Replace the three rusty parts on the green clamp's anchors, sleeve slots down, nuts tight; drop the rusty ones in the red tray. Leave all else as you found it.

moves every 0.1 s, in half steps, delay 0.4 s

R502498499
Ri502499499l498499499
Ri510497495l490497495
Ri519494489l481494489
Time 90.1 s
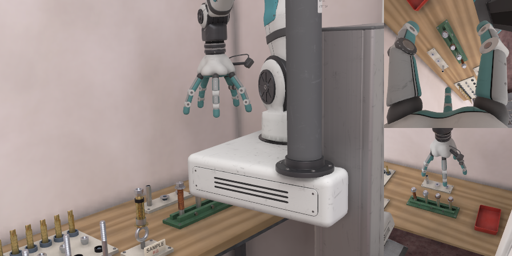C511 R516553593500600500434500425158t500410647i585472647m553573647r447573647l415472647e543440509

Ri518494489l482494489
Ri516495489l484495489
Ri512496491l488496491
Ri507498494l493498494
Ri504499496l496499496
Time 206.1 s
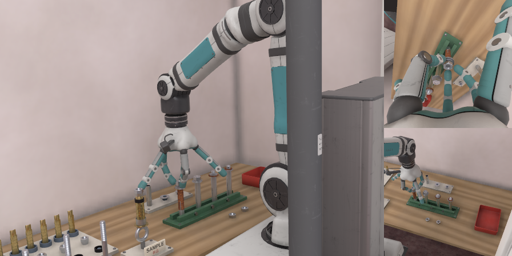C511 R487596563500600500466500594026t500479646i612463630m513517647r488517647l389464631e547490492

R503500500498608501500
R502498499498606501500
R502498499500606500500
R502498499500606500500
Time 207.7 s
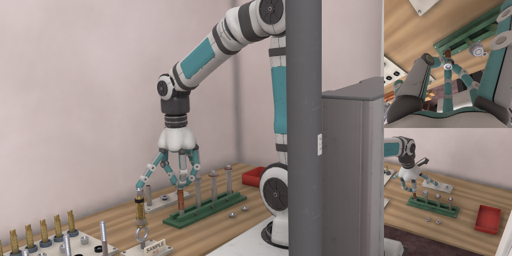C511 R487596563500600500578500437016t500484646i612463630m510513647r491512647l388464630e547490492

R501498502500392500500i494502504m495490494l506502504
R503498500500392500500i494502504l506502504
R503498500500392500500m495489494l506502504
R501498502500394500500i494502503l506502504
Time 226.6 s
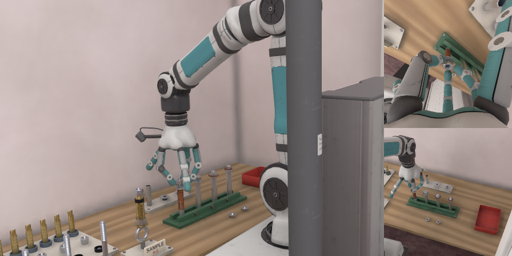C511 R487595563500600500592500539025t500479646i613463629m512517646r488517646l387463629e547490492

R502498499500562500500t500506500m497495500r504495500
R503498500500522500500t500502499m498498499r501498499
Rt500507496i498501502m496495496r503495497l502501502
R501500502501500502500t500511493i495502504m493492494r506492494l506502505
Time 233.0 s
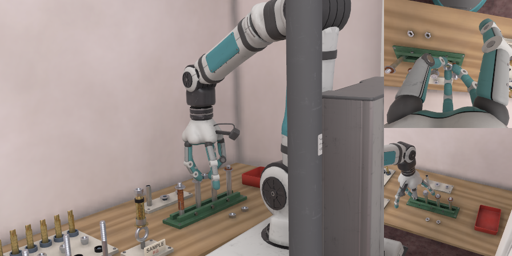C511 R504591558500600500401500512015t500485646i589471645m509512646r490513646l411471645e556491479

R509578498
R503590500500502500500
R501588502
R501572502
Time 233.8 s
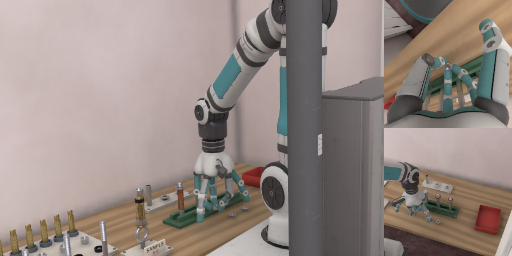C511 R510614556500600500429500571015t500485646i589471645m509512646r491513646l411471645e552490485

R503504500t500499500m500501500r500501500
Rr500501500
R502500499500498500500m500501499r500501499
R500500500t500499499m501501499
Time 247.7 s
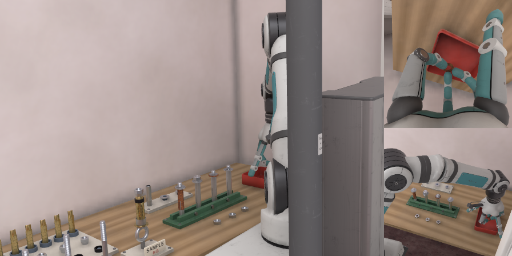C511 R562611628500600500471500596016t500484633i599467640m510514633r491513633l400468640e553503537

hold
hold
hold
R498496497
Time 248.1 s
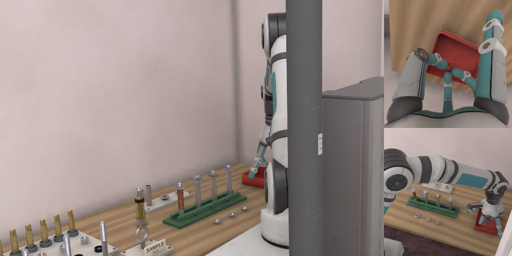C511 R562612628500600500471500596016t500484633i599467640m510514633r491513633l400468640e553504537

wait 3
R500498497500498500500t500502499m499498499r501498499
Rt500499500m500499500r500499500
Rm500501500r500501500
R500498497500502500500t500499500m501501500r499501500
Rt500498500i502499498m501502500r498503500l498499498
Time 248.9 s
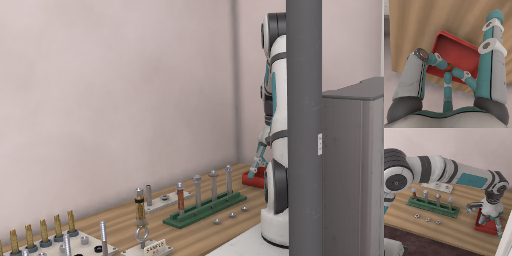C511 R561612628500600500471500596016t500484633i599467640m510514633r491513633l400468640e553504537

Rt500495500i506498495m503505500r496505500l494498495
Rt500492500i509498493m504506500r495507500l495498496
Ri509498493l488496491
Rr498503500
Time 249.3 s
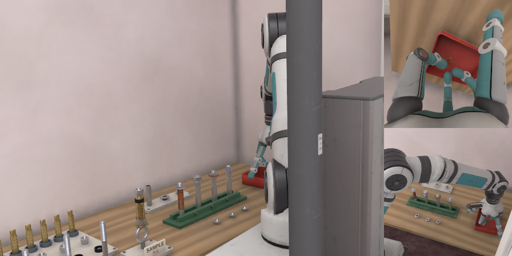C511 R561612628500600500470500596017t500483633i599467640m510514633r490513633l400468640e553504537

Ri510497491l493497494
R500496500t500501500m500499500r501499500l496498497
R500486500m500499500l496499496
R499470498i506498495
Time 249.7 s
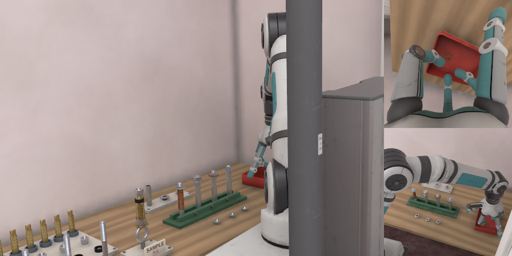C511 R561612628500600500471500596031t500476633i603466638m514519633r486519633l397467638e553504537

R489442495l497499497
R474422492500498500500
R447422485500488500500
R421438481500478500500
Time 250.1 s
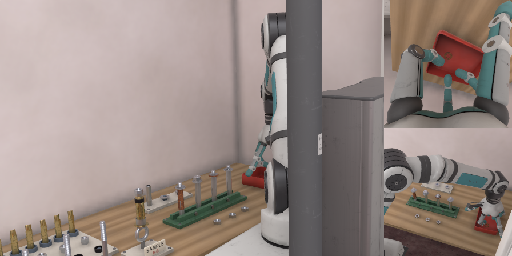C511 R561611628500600500471500596033t500475633i608465634m514520633r486520633l391464632e553503537

R402458478500472500500
R393476476498470501500
R391490473498468501500
R391496476500468500500
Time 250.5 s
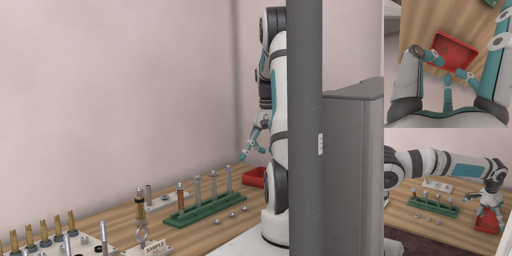C511 R555597627500600500467500595031t500476633i612464630m514519633r486519633l388463629e551500530

R391498476500468500500
R392500475500468503500
R392504475500468503500
R392510475498468501500
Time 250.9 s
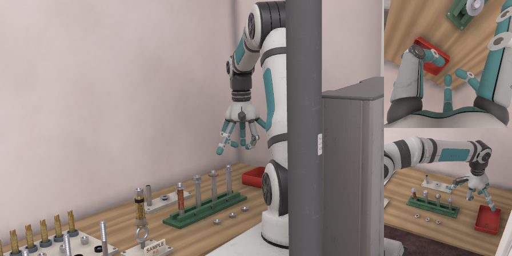C511 R533591622500600500447500585031t500476633i613463629m514519633r486519633l388463629e545497525

R396524477500472500500
R406542480501480502500
R427564482500488503500
R449578488
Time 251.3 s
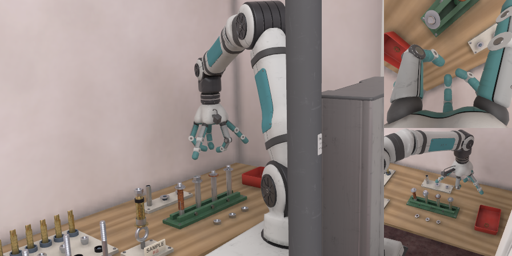C511 R509591617500600500428500570031t500476633i613463629m514519633r486519633l388463629e538497524

R472572493
R489558495
R500536497
R502520499
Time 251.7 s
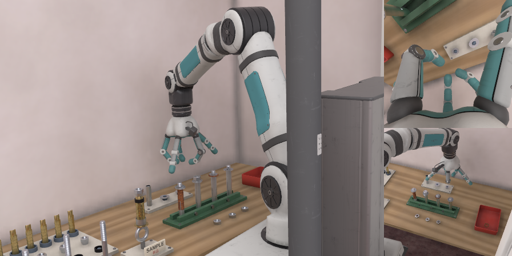C511 R488600612501600500418501557031t500476633i613463629m514519633r486519633l388463629e530500527

R502510499
R502506499
hold
hold
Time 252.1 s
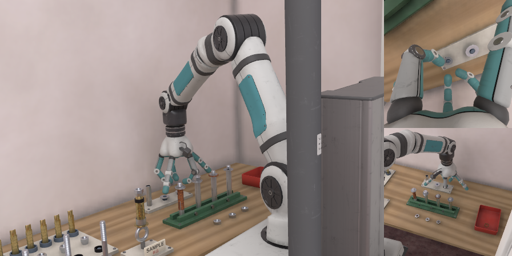C511 R484613611500600500418500557031t500476633i613463629m514519633r486519633l388463629e527504532

hold
hold
hold
hold
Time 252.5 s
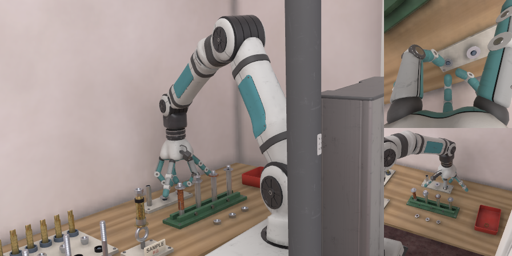C511 R484615611500600500418500557031t500476633i613463629m514519633r486519633l388463629e526504532

hold
R503498500
hold
R503498500
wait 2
R502510499t500502500m499499500r501499500
R500520497t500502499m499498499r501498499l501500501
R500522497t500501500m499499500r501499500l499500500
R499516498
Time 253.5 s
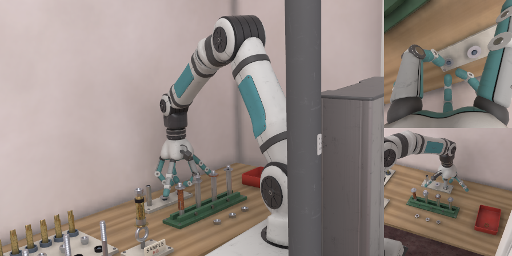C511 R485615611500600500418500557031t500476633i613463629m514519633r486519633l388463629e527504532

R500510500
R502506499
hold
hold
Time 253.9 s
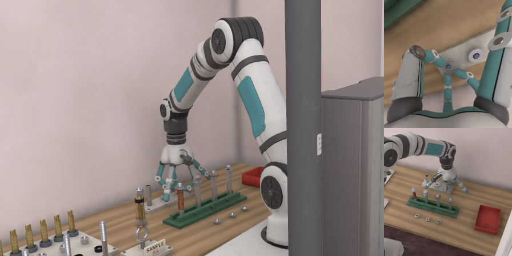C511 R485619611500600499418500557028t500478632i613463629m513518632r487518633l387463629e526505533

Rt500502500m499498500r501498500
Rt500505500m497496500r503496500
Rm497496500r503496500
Rt500505500m497496500r503496500
Rt500505500m497496500r503496500
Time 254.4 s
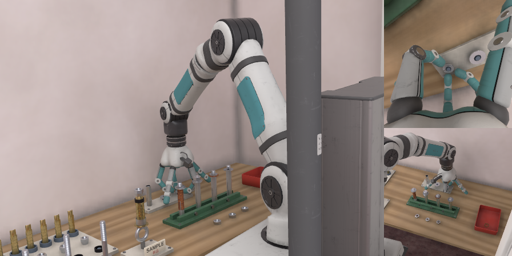C511 R484621611500600500418500557028t500477633i613463629m513518633r487518633l388464630e525505534

Rt500501499m499499499r501498499l499499499
Rt500503497i498501502m498497497r502497497l501500501
Ri495502505l504501503
Rt500504498i494502505m497497498r503497498l506502505
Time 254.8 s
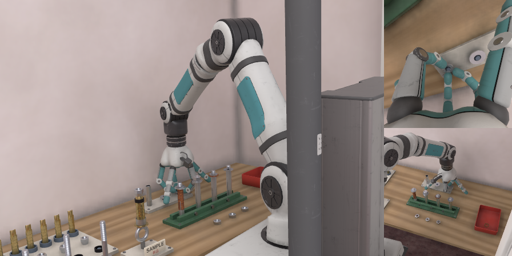C511 R484621611500600500418500557018t500483633i613463629m510514633r490514633l388464630e525505534

Rt500505497i494502505l506502505
Ri494502505l506502505
Ri494502505l506502505
Ri494502505r503496497l506502504
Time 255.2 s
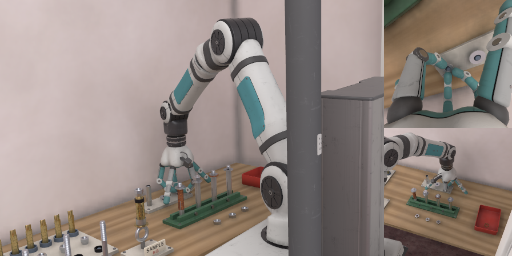C511 R484620611500600500418500557016t500483632i611464631m510513632r490513632l390464632e526505534

hold
hold
R502496499l504502503
R502492499l506502503
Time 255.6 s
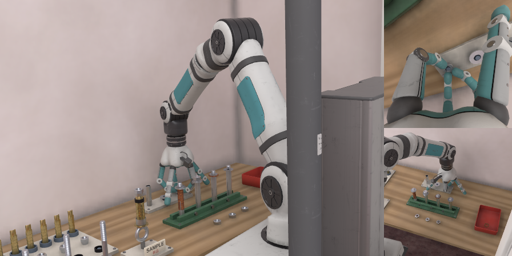C511 R484620611500600500418500557016t500484633i604466637m510513633r490513633l397466637e526505534

R502486499
R502480499m498496497l502501501
R502470499l503501502
R503456500l504501502
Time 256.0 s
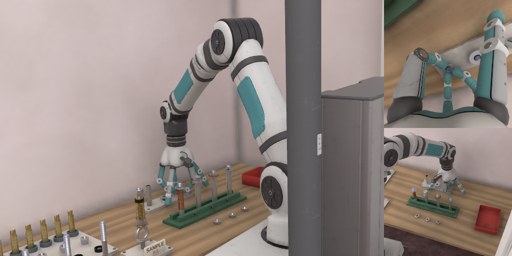C511 R484620611500600500418500557016t500484633i600468640m510513633r490513633l402468641e526505534

R510434497l503501501
R518418494
R533410488500504500500l501500500
R550416481500506500500
